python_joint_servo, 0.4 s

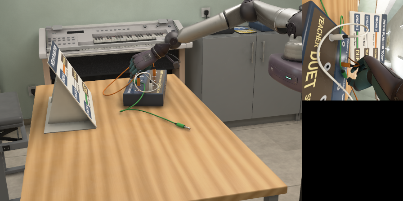R joints 84 86 67 73 -77 16 -60, 578 -487 95, 33 -60 -73, 88 48 0, 7, tips 15 32 124, 15 64 125, 6 43 74, -10 40 66, -21 39 60. Torso joints 761. Base. Camera 872 1288 615, -19 -92 -34, -98 21 -3
arm.servo_j([1.467, 1.504, 1.176, 1.269, -1.340, 0.271, -1.045])
arm.gripper.move(0.007)
arm.move_thumb(0.015, 0.032, 0.124)
arm.move_index(0.015, 0.064, 0.125)
arm.move_middle(0.006, 0.043, 0.074)
arm.move_ring(-0.010, 0.040, 0.066)
arm.move_little(-0.021, 0.039, 0.060)
torso.move(0.761)
base.move(0.000, 0.000, 0.000)

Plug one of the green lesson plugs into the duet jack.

arm.servo_j([1.466, 1.507, 1.174, 1.266, -1.335, 0.268, -1.056])
arm.gripper.move(0.011)
arm.move_thumb(0.015, 0.029, 0.125)
arm.move_index(0.015, 0.066, 0.125)
arm.move_middle(0.006, 0.044, 0.074)
